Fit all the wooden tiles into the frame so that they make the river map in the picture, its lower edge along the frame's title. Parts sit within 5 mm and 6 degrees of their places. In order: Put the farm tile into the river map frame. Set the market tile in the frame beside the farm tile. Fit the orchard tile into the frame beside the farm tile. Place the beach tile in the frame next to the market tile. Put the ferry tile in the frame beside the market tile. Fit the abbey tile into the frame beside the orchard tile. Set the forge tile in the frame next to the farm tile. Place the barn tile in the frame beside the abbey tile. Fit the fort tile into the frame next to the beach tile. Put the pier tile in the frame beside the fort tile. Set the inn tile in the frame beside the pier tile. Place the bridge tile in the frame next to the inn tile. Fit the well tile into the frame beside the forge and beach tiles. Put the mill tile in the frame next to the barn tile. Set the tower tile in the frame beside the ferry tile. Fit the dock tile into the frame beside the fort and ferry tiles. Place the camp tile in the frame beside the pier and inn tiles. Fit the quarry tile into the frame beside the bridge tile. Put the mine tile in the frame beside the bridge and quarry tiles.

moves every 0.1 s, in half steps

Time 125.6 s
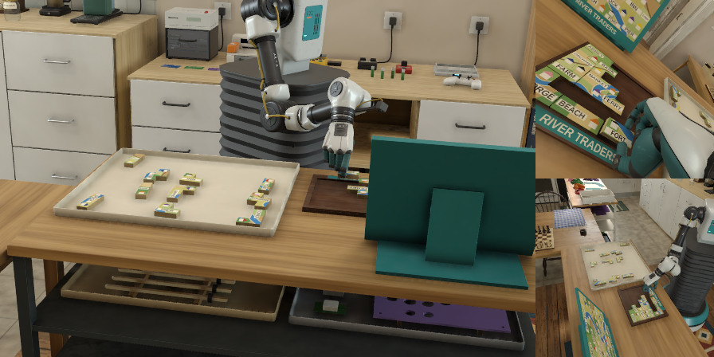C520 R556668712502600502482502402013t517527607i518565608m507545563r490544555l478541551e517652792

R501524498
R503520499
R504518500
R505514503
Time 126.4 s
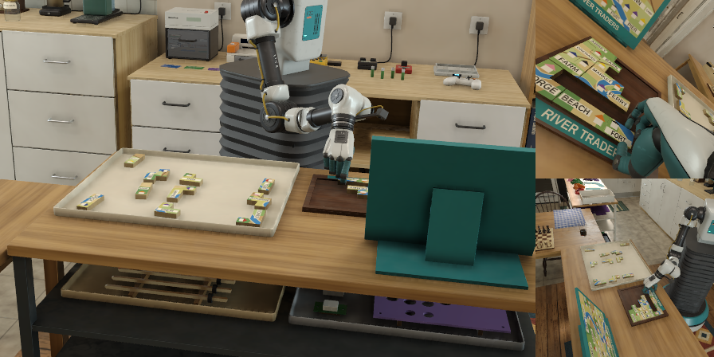C520 R557672712502600502482502402013t517527607i517566609m507545563r490544555l478541551e517652794

Rt500494500i500505500
hold
Rt500499500i500503500m500499502r500499502l500499501
Rm500499506r500498504l500499503
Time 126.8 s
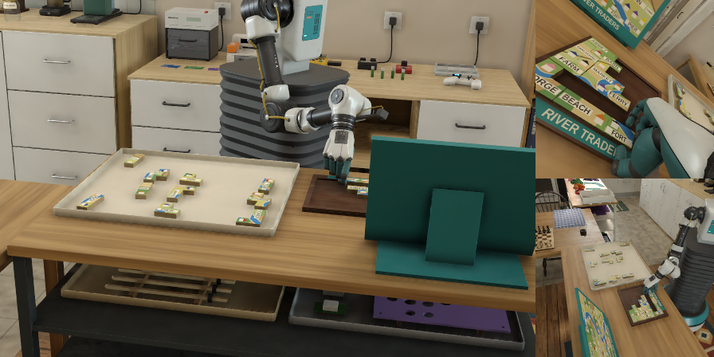C520 R557672712502600502482502402020t517522607i517571608m507544564r490543557l478541551e517652794

Ri500500499m500498507r500496505l501498506
Rm500499507r500498506
R506504497m500500505r500499503l501500502
Rt500501499m500501504r500500502l500500502
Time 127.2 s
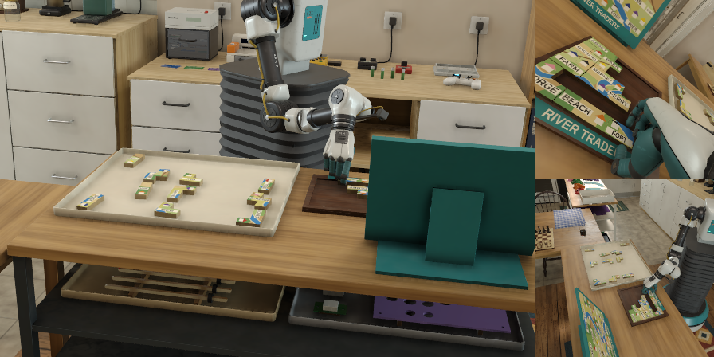C520 R557672712502600502482502402019t517523607i517570608m507543572r490540562l479540556e517652794

R506504497r500500502
Rr500501503
Rr500500502l501500502
Rr500500502
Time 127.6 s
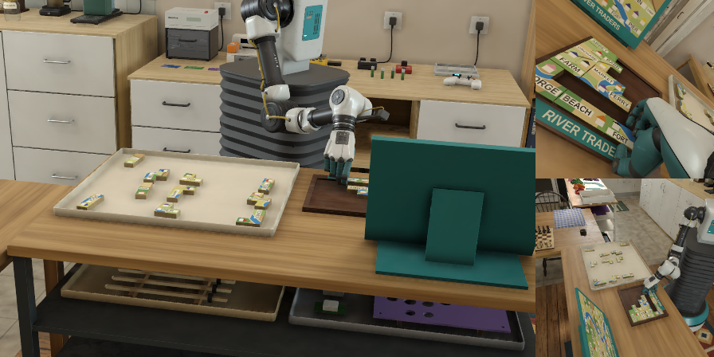C520 R558673712502600502482502402018t517524606i517570608m507544574r490540565l479539558e517652794

R503500499
R503490499l500500501
R503478499
R497466492500506500500
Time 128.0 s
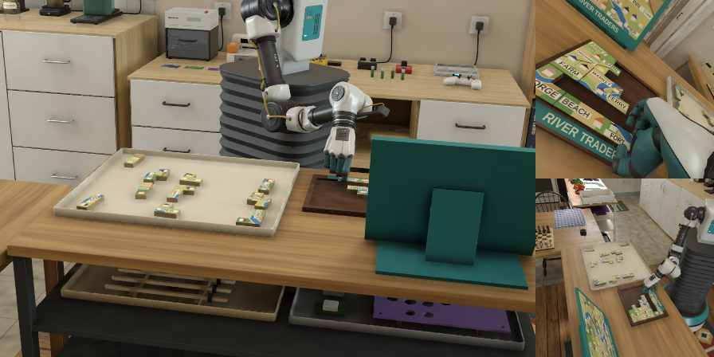C520 R558669712502600502482502402018t517524606i517570608m507544574r490540566l479539560e518652794

R487458482500514500500t499497500i499503500
R468460461499528502500
R451470443499542502500
R437486431501552503500
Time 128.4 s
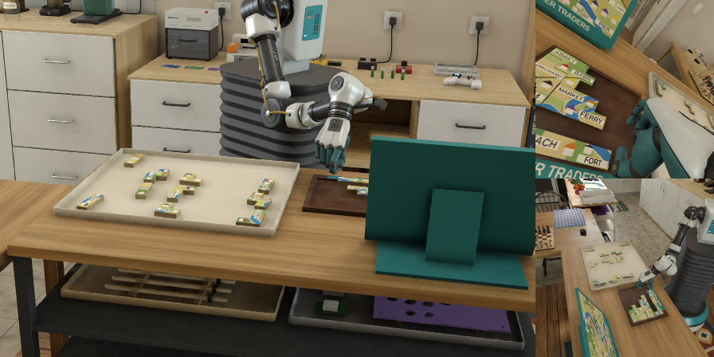C520 R549662703502600501460502408022t516521606i516573608m507544574r490540566l479539560e518648785

R431496428501556503500
R426502430499558502500
R422502433499560502500
R419502438499560502500
